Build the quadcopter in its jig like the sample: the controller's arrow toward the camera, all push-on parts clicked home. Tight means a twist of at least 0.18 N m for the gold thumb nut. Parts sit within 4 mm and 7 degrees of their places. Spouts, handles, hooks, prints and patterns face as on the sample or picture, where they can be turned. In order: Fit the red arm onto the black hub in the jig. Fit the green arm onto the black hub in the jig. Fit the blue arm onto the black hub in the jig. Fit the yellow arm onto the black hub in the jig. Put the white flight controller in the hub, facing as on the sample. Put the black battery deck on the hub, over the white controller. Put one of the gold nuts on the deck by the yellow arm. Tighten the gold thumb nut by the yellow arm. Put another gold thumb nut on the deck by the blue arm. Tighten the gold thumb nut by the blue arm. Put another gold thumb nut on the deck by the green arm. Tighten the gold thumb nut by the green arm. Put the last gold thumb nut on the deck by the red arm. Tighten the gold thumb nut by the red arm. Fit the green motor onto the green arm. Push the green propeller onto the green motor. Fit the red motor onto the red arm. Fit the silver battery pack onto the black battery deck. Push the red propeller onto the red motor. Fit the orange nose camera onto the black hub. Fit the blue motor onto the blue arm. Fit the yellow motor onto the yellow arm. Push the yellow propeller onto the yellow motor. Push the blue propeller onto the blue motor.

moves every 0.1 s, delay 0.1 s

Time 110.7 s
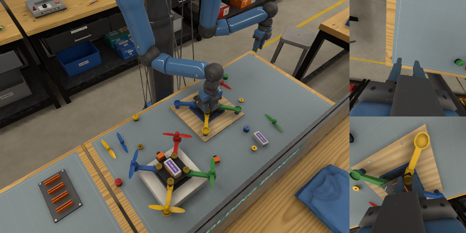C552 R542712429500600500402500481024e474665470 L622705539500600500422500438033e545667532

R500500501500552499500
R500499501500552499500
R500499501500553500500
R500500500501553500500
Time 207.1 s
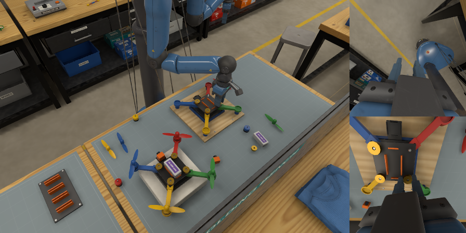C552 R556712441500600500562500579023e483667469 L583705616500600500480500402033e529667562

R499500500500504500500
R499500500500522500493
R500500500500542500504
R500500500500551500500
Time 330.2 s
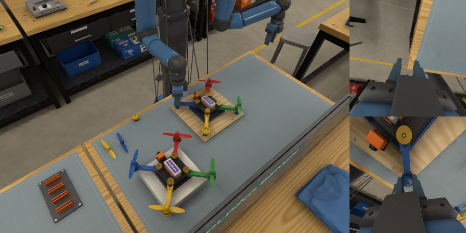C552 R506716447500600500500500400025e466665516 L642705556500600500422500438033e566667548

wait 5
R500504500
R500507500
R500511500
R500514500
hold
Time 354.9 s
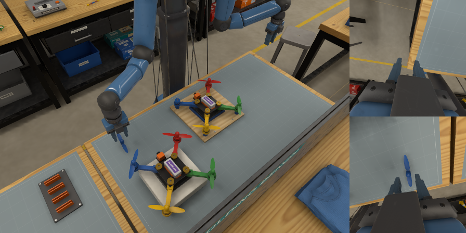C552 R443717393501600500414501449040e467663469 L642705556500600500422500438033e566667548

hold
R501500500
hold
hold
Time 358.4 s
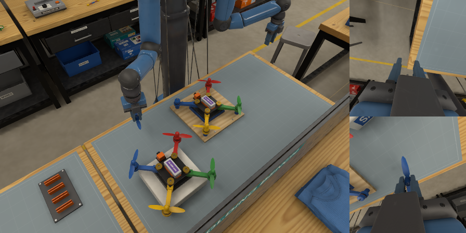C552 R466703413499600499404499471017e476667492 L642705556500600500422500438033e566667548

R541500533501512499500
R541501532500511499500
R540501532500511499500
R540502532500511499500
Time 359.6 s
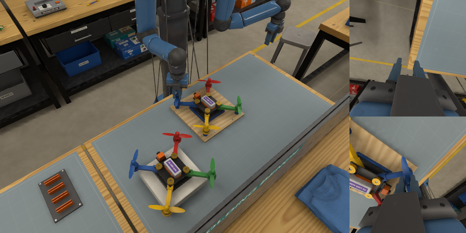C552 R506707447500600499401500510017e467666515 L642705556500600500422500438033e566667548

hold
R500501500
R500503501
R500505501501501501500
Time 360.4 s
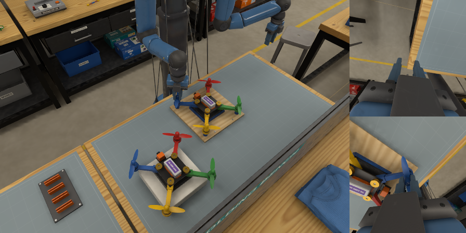C552 R506710447500600500401500511017e466666515 L642705556500600500422500438033e566667548

R500505500
R500503500
hold
hold
R500504500
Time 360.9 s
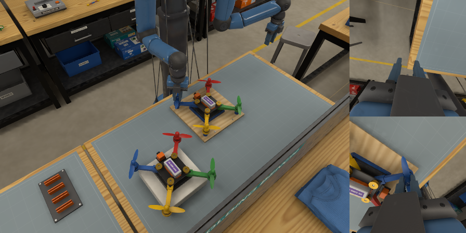C552 R506712447499600500401499511017e466665515 L642705556500600500422500438033e566667548

R500507500
R500510500
R500513500
R500513500
R500512500
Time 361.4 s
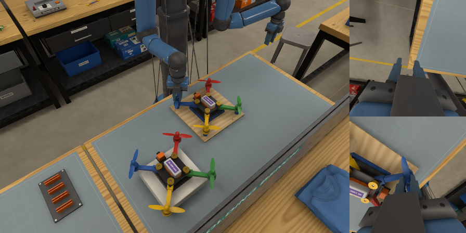C552 R506712447500600499401500511017e466665515 L642705556500600500422500438033e566667548

R500507500
R500501500
R500500500
hold
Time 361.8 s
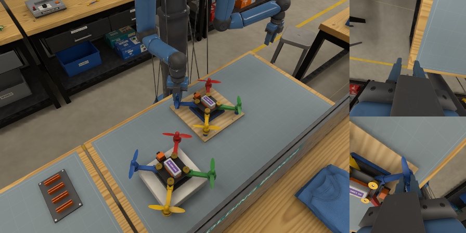C552 R506712447500600500401500511017e466666515 L642705556500600500422500438033e566668548

hold
R500500500500500500512
hold
hold
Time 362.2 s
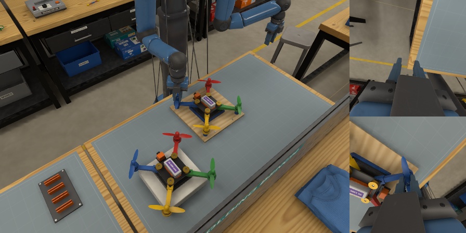C552 R506712447500600500401500511017e466665515 L643705556500600500422500438033e566667548

hold
hold
hold
R500498500
R500491500
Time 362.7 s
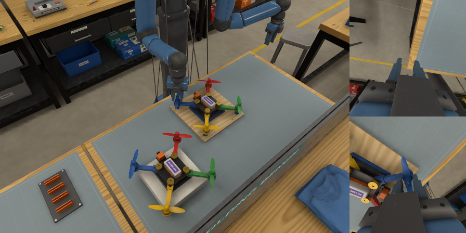C552 R506712447500600500401500511029e466665515 L642705556500600500422500438033e566667548

R499481500
R492470496496502498500
R482464492492505496500
R467476489494509497500
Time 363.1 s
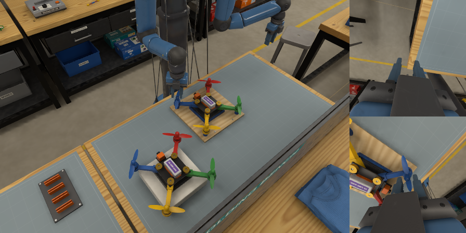C552 R503702446502600496401502513029e467665517 L643705556500600500422500438033e566667548

R455492486497511500500
R450501485500512502500
R452505485502512502500
R467511490505509502500
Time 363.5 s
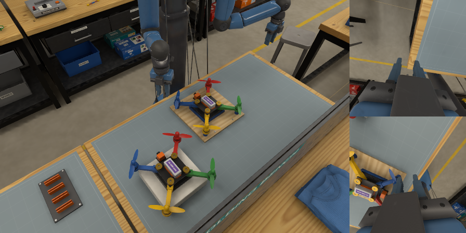C552 R484698439502600492404504529029e474665518 L642705556500600500422500438033e566667548

R483514497507505502500
R493510500505502501500
hold
hold
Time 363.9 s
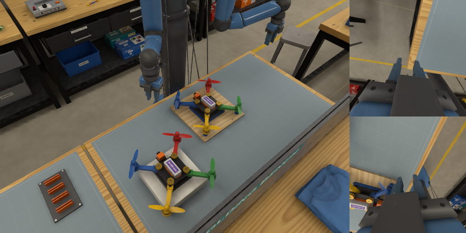C552 R477702437500600499407500536029e476666515 L642705556500600500422500438033e566667548

hold
hold
hold
hold
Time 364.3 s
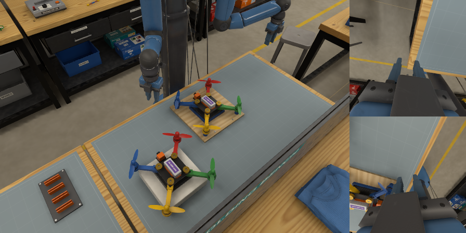C552 R477702438500600499407500536029e476666515 L642705556500600500422500438033e566667548

hold
hold
hold
hold
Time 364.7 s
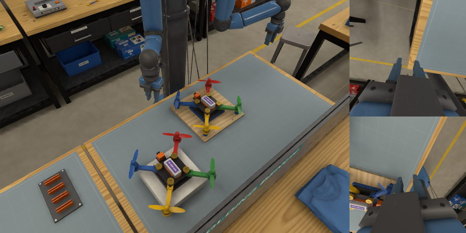C552 R477702438500600499407500536029e476666515 L642705556500600500422500438033e566667548

hold
hold
hold
hold
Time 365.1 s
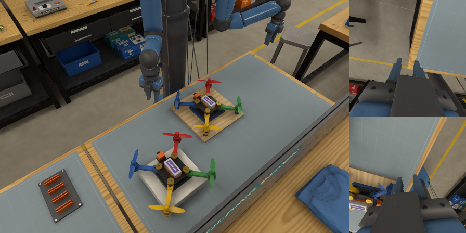C552 R477702438500600499407500536029e476666515 L642705556500600500422500438033e566667548

done
